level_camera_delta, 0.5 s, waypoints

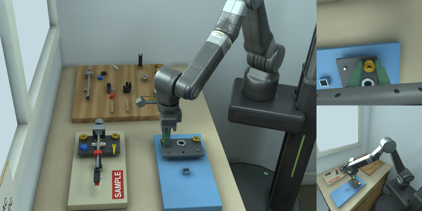R 57 819 1037, 0 100 0, -9 0 100, 24. Base. Camera 888, 2 55 83, 100 -4 0

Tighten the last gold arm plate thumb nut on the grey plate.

R499500500500636501476
